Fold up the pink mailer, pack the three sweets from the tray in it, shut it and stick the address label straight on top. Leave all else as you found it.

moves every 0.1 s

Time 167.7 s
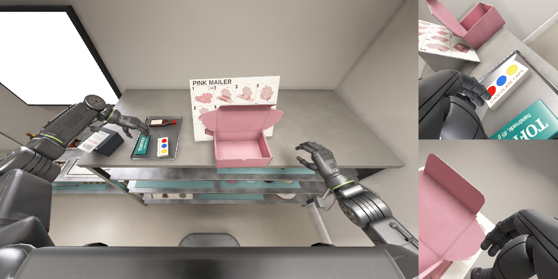C553 R578607315480564574484423562024t513521605i517558605m503558606r489558603l477560592e608589197 L414629355506600501400506492062t513498605i518424605m503423605r489423602l478425592e391577283 E500552

L500527499e507503506
L500527499e507502506
L500524499e508504506
L500521499
L500519499
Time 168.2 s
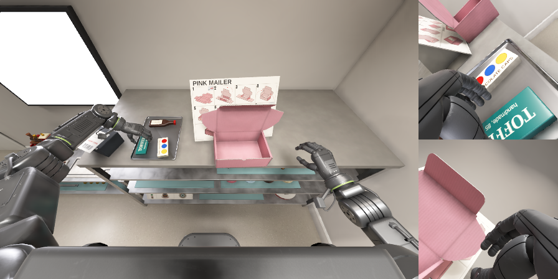C553 R578607315480564574484423562024t513521605i517558605m503558606r489558603l477560592e607589197 L414641355506600500400506492062t513498605i518424605m503423605r489423602l478425592e394579286 E500552

L500517499
L500512499
hold
hold
Lt500499499i500504500m500503500r500503500l499502500
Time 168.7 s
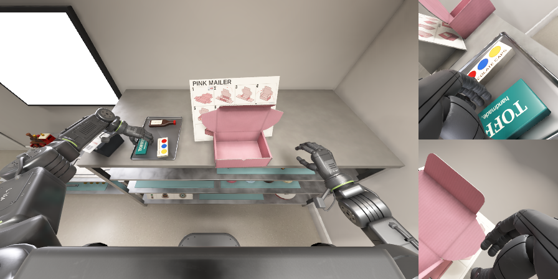C552 R578607315480564574484423562024t513521605i517558605m503558606r489558603l477560592e607589197 L414646355505600501400505492060t513496605i518424605m503423605r489423602l478425592e396581287 E500552

L500500499t500497500i500506500m500505500r500505500l499504500
Lt500496500i500506500m500505500r500505500l499503500
Lt500495500i500506500m500505500r500505500l499500499
Li500506500m500505500r500505500l499498498
Lt500495500i500505500m500505500r500505500
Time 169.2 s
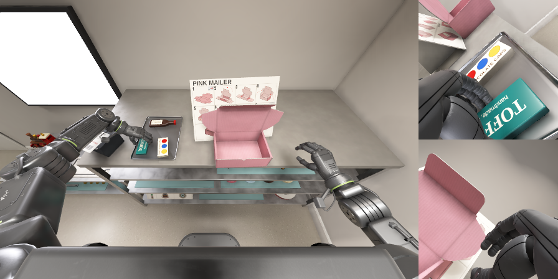C552 R578607316480564574484423562024t513521605i517558605m503558606r489558603l477560592e607589197 L414646355505600500400505492050t513493604i518432605m503430605r489430602l477431593e396581287 E500552

Lt500499500i500502500m500505500r500505500l500494498
Li500499500m500505500r500505500
Lt500497500i500501500m500500499r500506500l500501500
Lt500491500i500504500m500500499r500501500l500502500
Lt500486499i500506499m500501499
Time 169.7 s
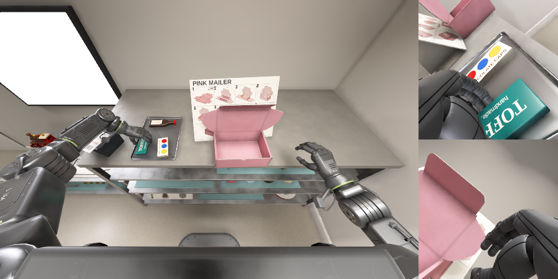C553 R578607315480564574484423562024t513521605i517558605m503558606r489558603l477560592e607589197 L414646355505600500400505492048t513494604i518434605m503433605r489434602l477428592e396581287 E500552

Lt500485499i500506499m500503500r500502500l500501500
hold
Li500507500m500504500
Ll500501500
Lr501503499
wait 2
L500494499
L500486499
L500474499
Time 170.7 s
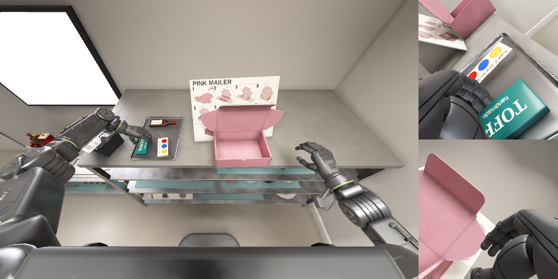C553 R578607315480564574484423562024t513521605i517558605m503558606r489558603l477560592e607589197 L414644355505600500400505492046t513493604i518434606m503434605r490434602l477430592e395580286 E500552

L502465499500499501500
L510461498499495502500
L519463498498489503500
L528470497497484504500
L533477497496481505500e488486492
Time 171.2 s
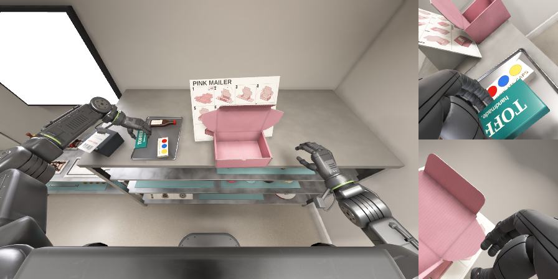C553 R578607315480564574484423562024t513521605i517558605m503558606r489558603l477560592e607589197 L418631355503600500401502485046t513493604i518434606m503434605r490434602l477430592e389575282 E500552

L536483497496480506500e492487496
L536485498496479506500e495488498
L536487498497479505500e498490502
L536487498497479505500
L536487497497479505500
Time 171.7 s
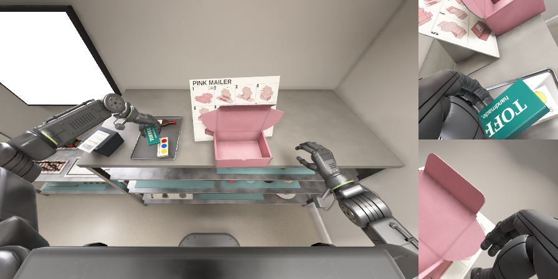C553 R578607315480564574484423562024t513521605i517558605m503558606r489558603l477560592e607589197 L432625354494600493410492457046t513493604i518434606m503434605r490434602l477430592e386570281 E500552

L537487497497479505500
L537488496498478504500
L537489494499478503500
L536490492501478501500
L535492490504479500500
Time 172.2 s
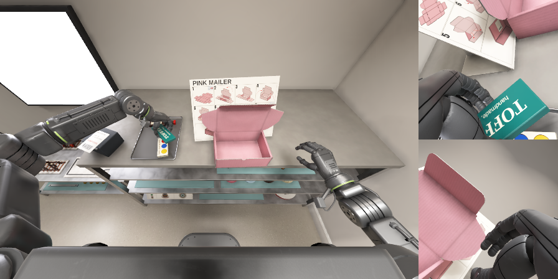C553 R578607315480564574484423562024t513521605i517558605m503558606r489558603l477560592e607589197 L449620352491599488431485430046t513493604i518434606m503434605r490434602l477430592e389567285 E500552

L534494487506479499500
L534495486508480498500
L533496485509480497500
L533496485510480496500
L532497485510480496500e511510508
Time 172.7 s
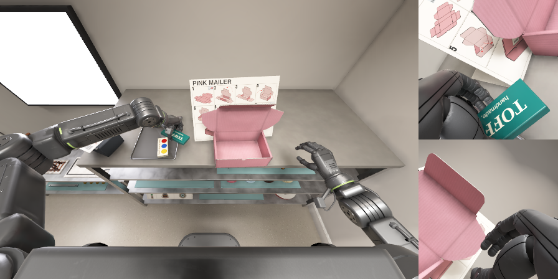C553 R578607315480564574484423562024t513521605i517558605m503558606r489558603l477560592e607589197 L463618348495600497454495411046t513493604i518434606m503434605r490434602l477430592e391569287 E500552

L533497485510480496500e516511512
L533497485510480496500e521512515
L534497484510480496500e527510519
L539497485509481496500e534497527
L546497487508482496500e548465541
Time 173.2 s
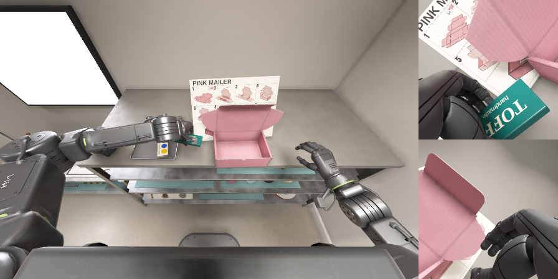C553 R578607316480564574484423562024t513521605i517558605m503558606r489558603l477560592e607589197 L478617342499600510481510402046t513493604i518434606m503434605r490434602l477430592e400573294 E500552

L550499492506486498500t501486499i499506499r500502500l500501500e557449545
L552501498503490499500e564450540
L553502503500495500500e568458531
Re501500502 L554503506498498500500e568462523
L554503507497500500500e568468516
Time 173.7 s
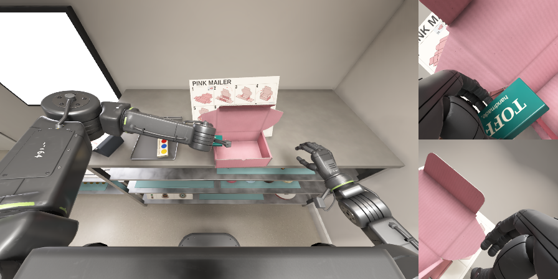C553 R578607315480564574484423562024t513521605i517558605m503558606r489558603l477560592e607589197 L500618341500599514495514401046t514492604i517434605m503434605r489434602l477431592e426555309 E500552

Re500500501 L554503507496501499500e562480509
L555503507496501499500e558495505
L555504507496501499500
L554505507497502499500e549522499
L551509506497502499500e544533496
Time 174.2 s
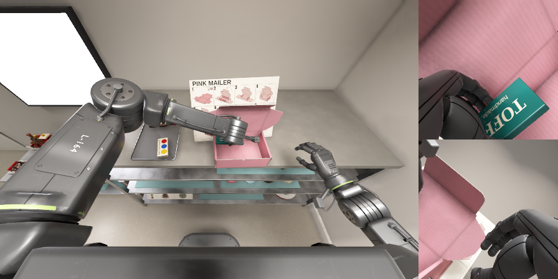C553 R578607315480564574484423562024t513521605i517558605m503558606r489558603l477560592e607589197 L521621345499600509494509401046t514492604i517434605m503434605r489434602l477431592e450553311 E500552

L541517504e533544493
L530525503498501499500e526547491
L516533502t499487499i500507499m501504499r500502500l500501500e515551489
L507537501e508549488
L501538499e504546487
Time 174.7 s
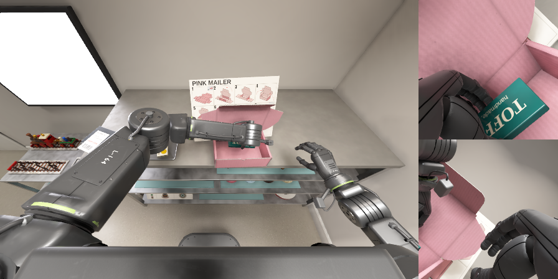C553 R578607315480564574484423562024t513521605i517558605m503558606r489558603l477560592e607589197 L536631347500600505493505400046t513492605i518434605m504434605r489434602l477431592e460571308 E500552

L499537499e503540487
L498530499e502532488
L498523499e502524490
L498518499e502519492
L498515499e502516493
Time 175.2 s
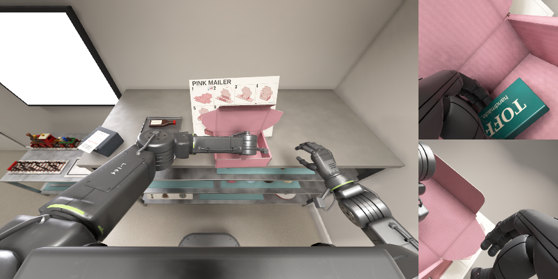C553 R578607315480564574484423562024t513521605i517558605m503558606r489558603l477560592e607589197 L536643347500600505492505400046t513492605i518434605m504434605r489434602l477431592e461584303 E500552

L498510499
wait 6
L498500499
hold
hold
Lt499493500i500503500m500502500r500501500
Lt499500500i500501500m500501500r500501500
Lt500501500i500499500m500499500r500499500l500499500
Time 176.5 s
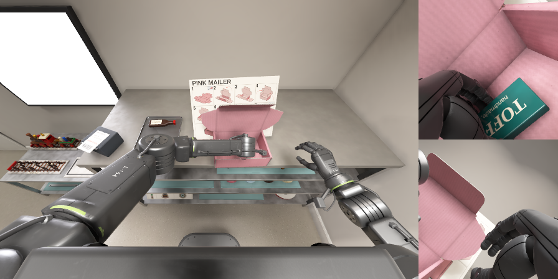C553 R578607315480564574484423562024t513521605i517558605m503558606r489558603l477560592e607589197 L535646347500600505493505400048t513494605i518433606m504433605r489434602l477431592e461586302 E500552

Lt500502500i500498500m500498500r500498500l500498500
Lt500502500i500498500m500497500r500497500l500497500
Lt500503500i500497500m500497500r500497500l500497500
Lt499506500i500493500m500493500r500492500l501496500
Lt499506500
Lt499506500l500499500
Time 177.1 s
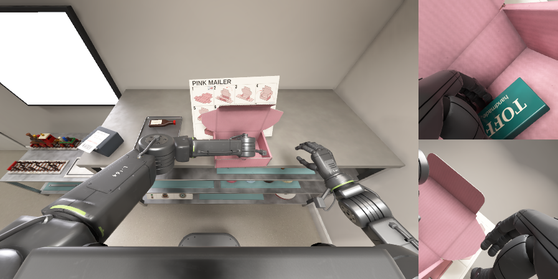C553 R578607315480564574484423562024t513521605i517558605m503558606r489558603l477560592e607589197 L535646347500600505493505400060t513498605i518426606m504426605r489425602l478425592e461586302 E500552

Lr500499500l499499500
L499493499
L499482499t499502499l500499500
L499468499t500499500l500499500
L499456499t500496500
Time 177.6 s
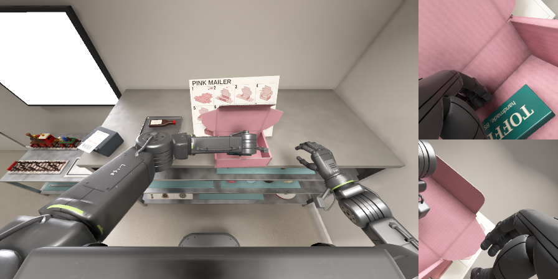C553 R578607315480564574484423562024t513521605i517558605m503558606r489558603l477560592e607589197 L535639347500600506492506400063t512500604i518425606m504425605r489425602l477424591e460584303 E500552

L494450498499501500500t500501500i500495500m499495500r500495500l500495498e489475512
L487448496498504499500t500501500e478463516
L474457493496509499500e463454518
L460472489494515498500m500499500e449451516
L450487487492518498500e436464508
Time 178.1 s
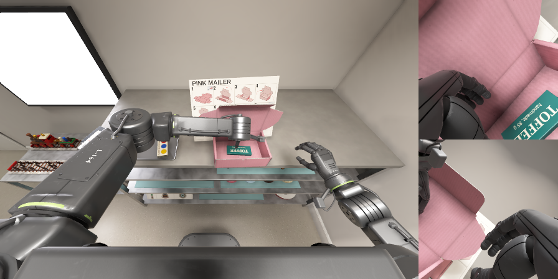C553 R578607315480564574484423562024t513521605i517558605m503558606r489558603l477560592e607589197 L527623344502600502481502402068t512501604i518420606m503420605r489420602l477420590e448570310 E500552

L444496485491520497500e432477500
L443501485491520497500e432491492
L444502485491520497500e432499485
L444502485491520497500
L444502485491521497500
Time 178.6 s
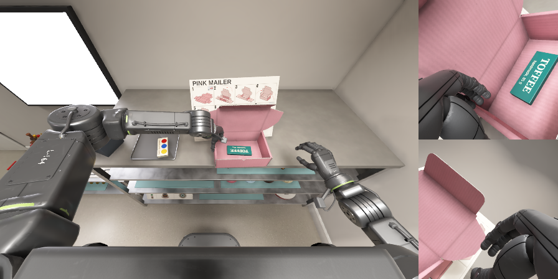C553 R578607315480564574484423562024t513521605i517558605m503558606r489558603l477560592e607589197 L504623338505599488454492412068t512501604i518420606m503421605r489420602l477420590e421565307 E500552

L444502485491521497500
L444502486492521497500
L444503489493521496500
L444503494496521497500
L446504500499520497500
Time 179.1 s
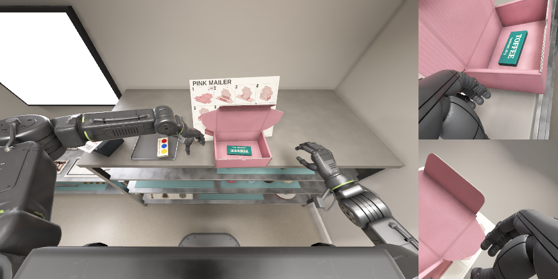C553 R578607315480564574484423562024t513521605i517558605m503558606r489558603l477560592e607589197 L484624334504597478431487429068t512501604i518420606m503421605r489420602l477420590e399563295 E500552

L449505507503519497500
L452506513505519497500e477499479
L454506516508518497500
L456505518509518498500
L456505519510518498500
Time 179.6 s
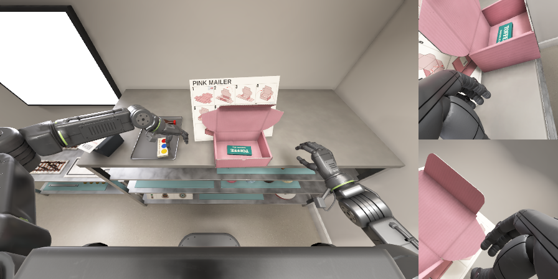C553 R578607316480564574484423562024t513521605i517558605m503558606r489558603l477560592e607589197 L462626340503599486413495451068t512501604i518420606m503421605r489420602l477420590e389563286 E500552

L456506518510518498500
L456506519510518497500
L456506518509518497500
L456506519510517498500
L464505515508514498500
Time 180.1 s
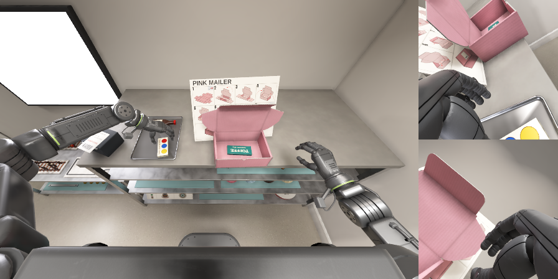C553 R578607315480564574484423562024t513521605i517558605m503558606r489558603l477560592e608589197 L444629349505600498403504474068t512501604i518420606m503421605r489420602l477420590e387568282 E500552

L477503509505509499500
hold
hold
L500499499
hold
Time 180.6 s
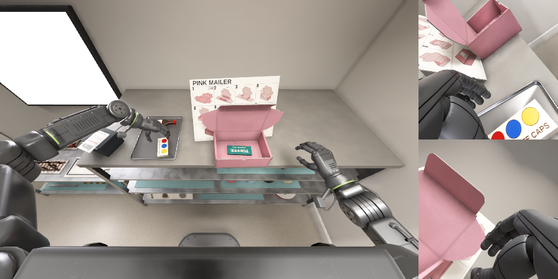C553 R578607315480564574484423562024t513521605i517558605m503558606r489558603l477560592e607589197 L440629351505600501402505480068t512501604i518420606m503421605r489420602l477420590e387569282 E500552

hold
hold
hold
L501499499
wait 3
L500510499
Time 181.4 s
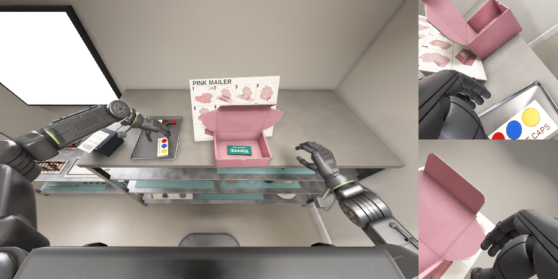C553 R578607315480564574484423562024t513521605i517558605m503558606r489558603l477560592e607589197 L440629351505600501402505480068t512501604i518420606m503421605r489420602l477420590e387569282 E500552

L500521499
L500528499e506510503
L500527499e506509503
L500524499
L499521499
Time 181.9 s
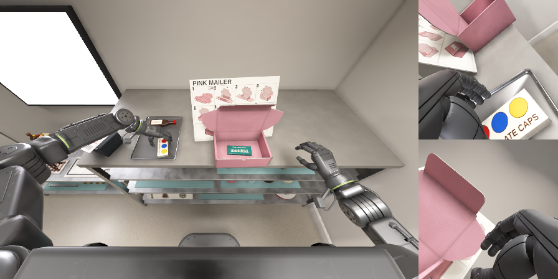C553 R578607315480564574484423562024t513521605i517558605m503558606r489558603l477560592e607589197 L440640350505600501402505480068t512501604i518420606m503421605r489420602l477420590e389573283 E500552

L500519499
L500517499
L500511499
hold
hold
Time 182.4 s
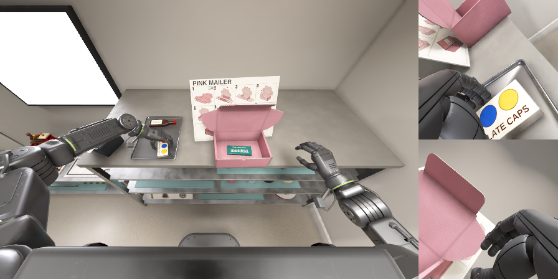C553 R578607315480564574484423562024t513521605i517558605m503558606r489558603l477560592e607589197 L440645350505600501402505480068t512501604i518420606m503421605r489420602l477420590e391576284 E500552

L500500499t500497500i500502500m500503500r500502500l500502501
Lt500495500i500504500m500505500r500504500l500504502
Lt500495500i500504500m500505500l500504502
Lt500495500i500504500m500505500r500504500l500504501
Lt500495500i500504500m500505500r500504500l500505501
Lt500495500i500504500m500505500r500504500l500505500
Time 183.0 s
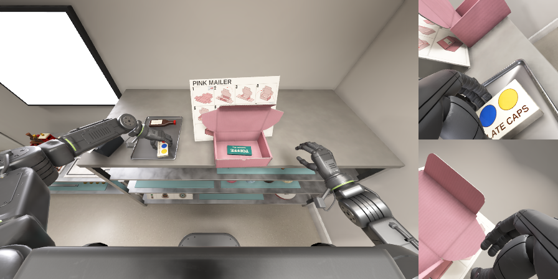C553 R578607315480564574484423562024t513521605i517558605m503558606r489558603l477560592e607589197 L440646351505600501402505480056t512495604i518426606m503428605r489425602l478427592e391576284 E500552

Lt500495500i500504500m500505500r500505500l499502499
Lt500495500i500504500m500505500r500505500
Lt500495500i500504500m500505500r500505500
Lt500501500i500505500m500500499r500505500l500502499
Li500505500m500499500r500505500l500505500
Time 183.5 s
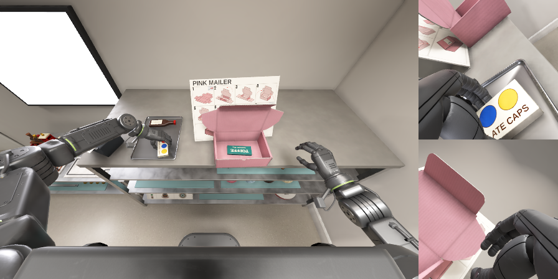C553 R578607315480564574484423562024t513521605i517558605m503558606r489558603l477560592e607589197 L440646351505600501402505480048t513492604i518432606m503432605r489432602l477430591e391576284 E500552

Lt500498500i500500499m500501500r500500499l500505500
Lt500491500i500501500m500503500r500500499
Lt501486499i500502499m500504499
Lt501485499i500505500m500504499
Lt500487499i500506500
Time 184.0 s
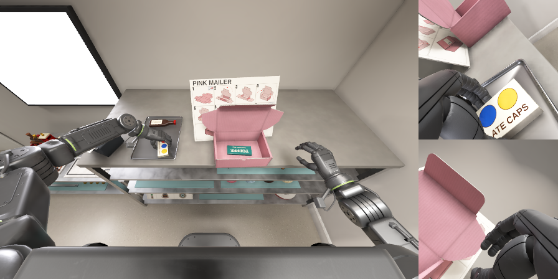C553 R578607315480564574484423562024t513521605i517558605m503558606r489558603l477560592e607589197 L440646351505600501402505480046t513490604i518432605m503432605r489432602l477435591e391576284 E500552

Lt500487499i500507500m500506500l500502500
Lm500506499r501502500
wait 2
L500493499
L500485499
L500473499
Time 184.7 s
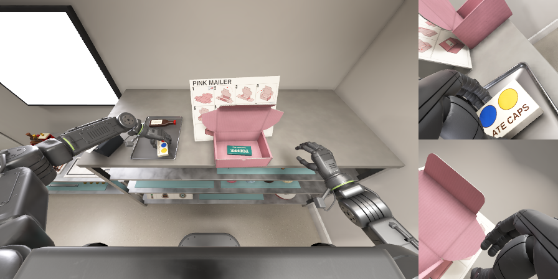C553 R578607315480564574484423562024t513521605i517558605m503558606r489558603l477560592e607589197 L440643351505600501402505480045t513491605i518433606m503433605r490433602l477437591e390575283 E500552

L501464499500498501500
L507463499498493503500
L514467500497488505500e495476502
L519475500495483507500
L522481500495481507500
